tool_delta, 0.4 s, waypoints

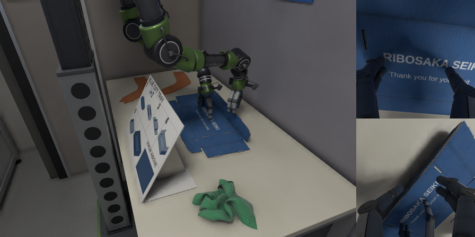R 246 537 937, -10 98 -16, -52 -19 -84, 63, tips 0 -32 145, 12 48 146, -12 47 146. L 118 598 1024, 0 100 1, 26 1 -97, 117, tips 0 68 147, 12 -67 148, -12 -65 148. Base. Camera 625, -2 53 85, 100 4 0

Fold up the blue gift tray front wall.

R493500485502507461487t500503500i500492500m500491500 L488498489500504500507t500503499i500496499m500495498 B500500500
